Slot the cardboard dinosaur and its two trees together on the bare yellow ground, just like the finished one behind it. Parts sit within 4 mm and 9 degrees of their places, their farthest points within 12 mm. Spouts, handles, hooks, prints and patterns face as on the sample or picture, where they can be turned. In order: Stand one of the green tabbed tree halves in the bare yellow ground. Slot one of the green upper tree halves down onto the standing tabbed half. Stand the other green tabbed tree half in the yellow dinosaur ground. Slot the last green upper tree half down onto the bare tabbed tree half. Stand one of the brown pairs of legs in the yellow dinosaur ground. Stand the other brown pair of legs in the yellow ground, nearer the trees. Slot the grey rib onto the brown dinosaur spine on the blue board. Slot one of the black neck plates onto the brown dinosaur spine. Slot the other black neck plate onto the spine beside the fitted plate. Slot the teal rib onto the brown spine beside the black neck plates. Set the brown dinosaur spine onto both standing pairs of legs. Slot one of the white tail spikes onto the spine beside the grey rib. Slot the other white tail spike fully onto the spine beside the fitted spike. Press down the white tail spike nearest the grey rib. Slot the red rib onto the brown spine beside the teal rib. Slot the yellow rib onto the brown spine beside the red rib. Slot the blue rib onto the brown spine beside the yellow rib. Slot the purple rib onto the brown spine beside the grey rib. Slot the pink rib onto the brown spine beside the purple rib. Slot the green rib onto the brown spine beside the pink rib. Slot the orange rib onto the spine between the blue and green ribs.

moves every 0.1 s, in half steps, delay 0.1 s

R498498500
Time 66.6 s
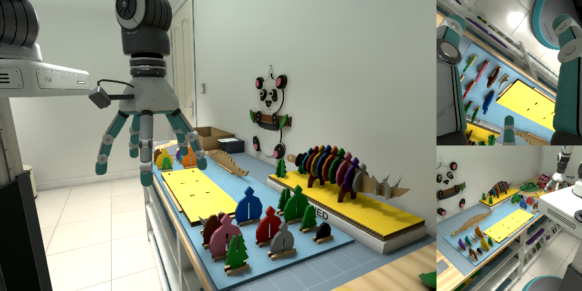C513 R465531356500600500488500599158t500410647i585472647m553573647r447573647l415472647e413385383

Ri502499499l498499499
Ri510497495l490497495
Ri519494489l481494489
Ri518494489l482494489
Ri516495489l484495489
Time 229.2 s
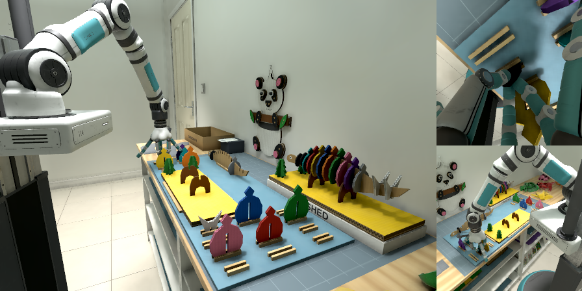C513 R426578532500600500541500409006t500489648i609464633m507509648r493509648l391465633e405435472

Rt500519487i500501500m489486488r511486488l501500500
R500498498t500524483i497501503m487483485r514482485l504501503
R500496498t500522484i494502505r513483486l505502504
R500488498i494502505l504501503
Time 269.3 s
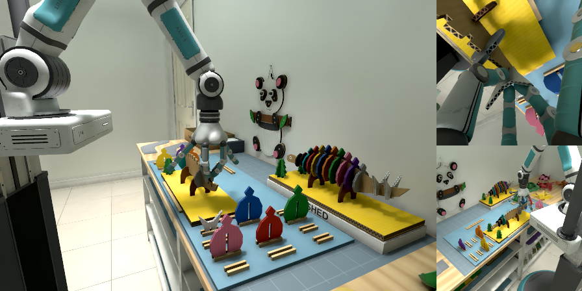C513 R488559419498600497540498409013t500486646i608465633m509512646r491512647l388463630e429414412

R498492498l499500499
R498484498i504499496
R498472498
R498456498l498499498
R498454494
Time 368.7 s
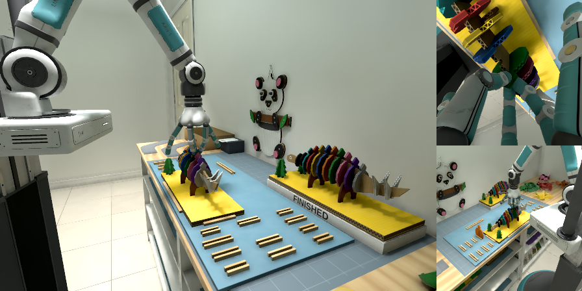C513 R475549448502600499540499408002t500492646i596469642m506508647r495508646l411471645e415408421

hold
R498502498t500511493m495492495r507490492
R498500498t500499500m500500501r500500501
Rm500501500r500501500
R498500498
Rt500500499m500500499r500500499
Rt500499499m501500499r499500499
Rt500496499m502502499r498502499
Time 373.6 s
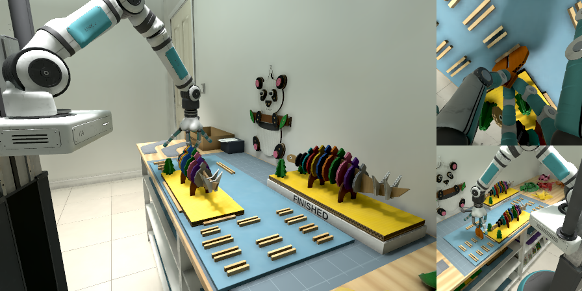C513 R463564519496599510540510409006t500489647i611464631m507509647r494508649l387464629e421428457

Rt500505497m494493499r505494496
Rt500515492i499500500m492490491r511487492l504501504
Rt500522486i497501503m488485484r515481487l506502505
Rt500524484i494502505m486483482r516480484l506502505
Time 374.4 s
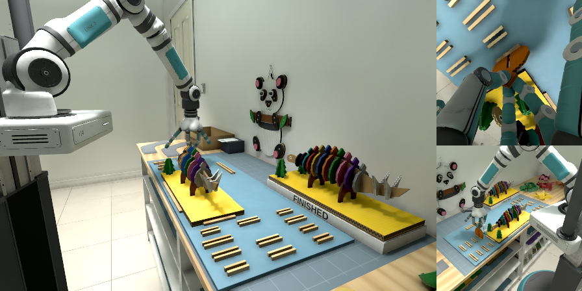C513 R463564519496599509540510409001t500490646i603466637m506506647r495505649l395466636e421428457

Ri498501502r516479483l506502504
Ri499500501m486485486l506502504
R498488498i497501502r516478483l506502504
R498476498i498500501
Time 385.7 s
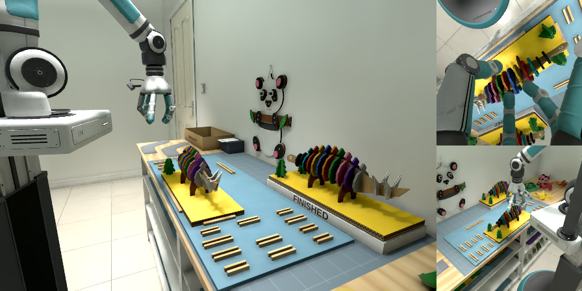C513 R441524461500600500592500539041t500472647i612463629m517523646r483523646l388464629e382400406

R498502498500500500500
hold
hold
hold
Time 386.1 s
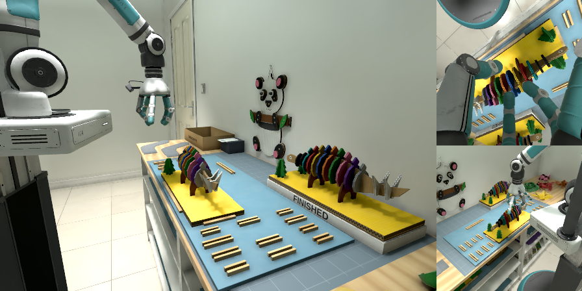C513 R440526461500600500592500540041t500472647i612463629m517523646r483523646l388463629e382400406

hold
hold
hold
hold
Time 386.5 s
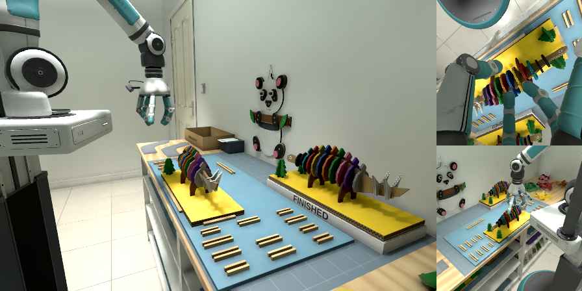C513 R440526461500600500592500540041t500472647i612463629m517523646r483523646l388463629e382400406

hold
hold
hold
hold
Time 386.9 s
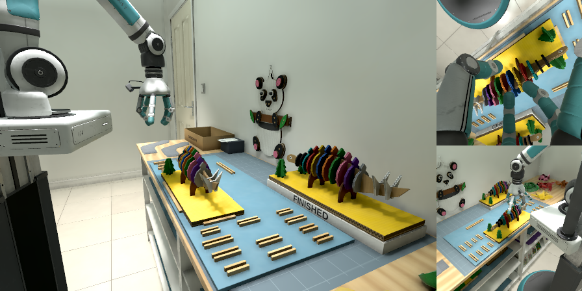C513 R440526461500600500592500540041t500472647i612463629m517523646r483523646l388463629e382400406

done
